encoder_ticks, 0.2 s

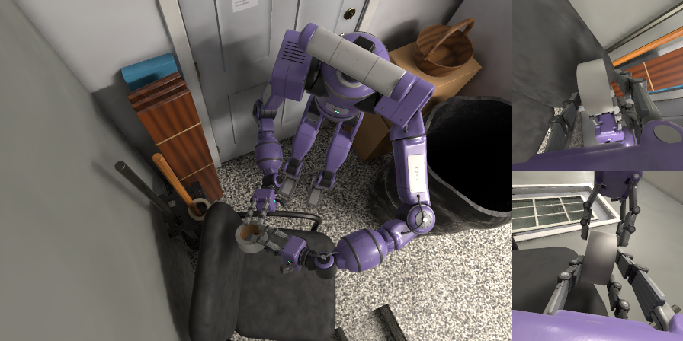R joints 13 19 -23 99 50 38 71, 560 -131 944, 91 7 40, -34 -40 85, 49. L joints 75 46 -56 80 -53 51 0, 611 -83 989, -6 -89 -45, -35 -40 85, 68. Torso joints 480. Camera 795 -34 2164, -34 -14 -93, -38 93 0
2196,2259,1789,3173,2619,2479,2852,49,2906,2571,1406,2960,1443,2623,2044,68,480

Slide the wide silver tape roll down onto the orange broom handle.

2197,2260,1788,3172,2618,2483,2854,40,2905,2572,1406,2960,1443,2623,2043,72,480
